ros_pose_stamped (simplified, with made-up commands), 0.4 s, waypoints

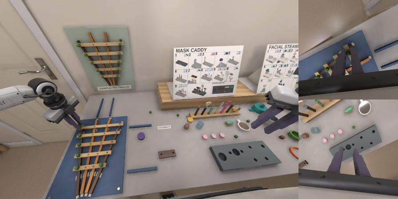R 289 -462 198, 1 0 -100, -62 -79 0, 30. L 488 340 57, 0 0 -100, 94 -34 0, 14. Base. Head -7 45. Camera 151 -10 543, 70 -9 -71, -13 -99 0
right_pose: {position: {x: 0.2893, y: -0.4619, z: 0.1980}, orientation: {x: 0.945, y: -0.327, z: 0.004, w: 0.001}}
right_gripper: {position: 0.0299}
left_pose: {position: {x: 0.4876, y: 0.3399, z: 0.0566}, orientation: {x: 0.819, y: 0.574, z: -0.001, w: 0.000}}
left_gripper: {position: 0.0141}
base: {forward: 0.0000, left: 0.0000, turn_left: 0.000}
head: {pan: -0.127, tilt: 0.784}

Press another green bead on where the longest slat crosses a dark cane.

left_pose: {position: {x: 0.4867, y: 0.3408, z: 0.0492}, orientation: {x: 0.819, y: 0.574, z: -0.001, w: 0.000}}
left_gripper: {position: 0.0000}
base: {forward: -0.0001, left: 0.0000, turn_left: 0.000}
